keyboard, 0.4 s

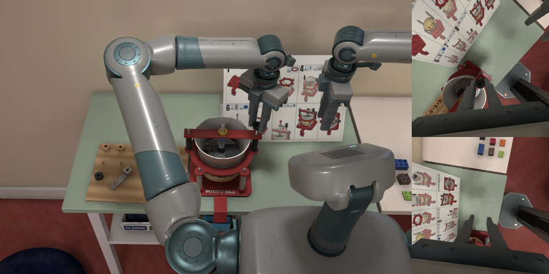R 344 862 801, 0 100 0, -1 0 -100, 38. L 161 897 812, 0 100 0, 73 0 -69, 26. Base. Camera 1131, 1 76 65, 100 -1 0

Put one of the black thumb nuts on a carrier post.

L> f6 x11
